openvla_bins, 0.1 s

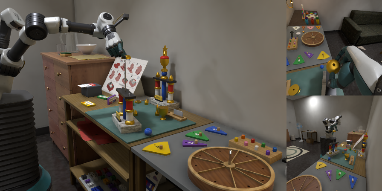R -80 -169 1181, 47 85 22, -1 26 -97, 24, tips 16 20 107, 17 73 108, 6 45 63, -10 43 56, -22 42 51. Base. Camera 1210, 0 -96 -27

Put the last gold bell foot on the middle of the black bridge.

126 131 129 129 128 127 24 128 128 128 128 128 128 128 128 128 128 128 128 128 128 128 128 128 128
